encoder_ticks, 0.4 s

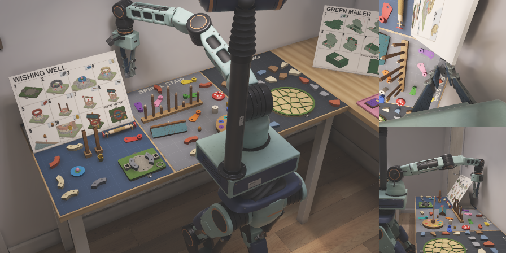R joints 7 72 68 46 -62 88 -86, 681 165 949, -1 0 -100, 86 52 -1, 19. Torso joints 356. Base. Camera -903 734 1957, 69 -38 -62, -48 -88 0
2128,2870,2821,2573,1344,3046,1066,19,356,0,0,2048

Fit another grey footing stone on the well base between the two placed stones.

2137,2780,2866,2588,1375,3130,1108,0,356,0,0,2048
